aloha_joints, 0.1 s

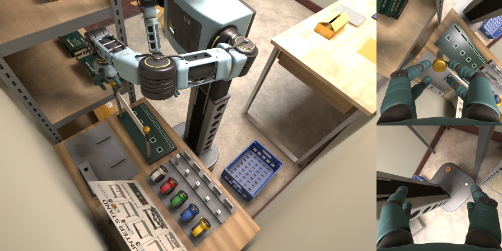R joints -23 52 -62 88 121 -8 6, 63 -168 762, 6 61 -79, 63 -64 -45, 112, tips 19 -66 131, 19 66 131, -19 66 131, -19 -66 131. L joints 99 1 -105 91 99 -75 41, 389 -78 1129, 0 0 -100, -69 72 0, 31, tips 19 23 131, 19 -24 131, -19 -23 131, -19 23 131. Torso joints 897. Base. Camera 555 580 1880, -36 -39 -85, -82 57 9
[1.736, 0.025, -1.835, 1.583, 1.737, -1.313, 0.712, 0.28, 0.019, 0.023, 0.131, 0.019, -0.024, 0.131, -0.019, -0.023, 0.131, -0.019, 0.023, 0.131, -0.404, 0.908, -1.075, 1.542, 2.118, -0.145, 0.105, 1.00, 0.019, -0.066, 0.131, 0.019, 0.066, 0.131, -0.019, 0.066, 0.131, -0.019, -0.066, 0.131, 0.897, 0.000, 0.000, 0.000]

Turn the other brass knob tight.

[1.778, 0.036, -1.868, 1.641, 1.767, -1.275, 1.439, 0.27, 0.019, 0.023, 0.131, 0.019, -0.024, 0.131, -0.019, -0.023, 0.131, -0.019, 0.023, 0.131, -0.404, 0.908, -1.075, 1.542, 2.118, -0.144, 0.104, 1.00, 0.019, -0.066, 0.131, 0.019, 0.066, 0.131, -0.019, 0.066, 0.131, -0.019, -0.066, 0.131, 0.897, 0.000, 0.000, 0.000]
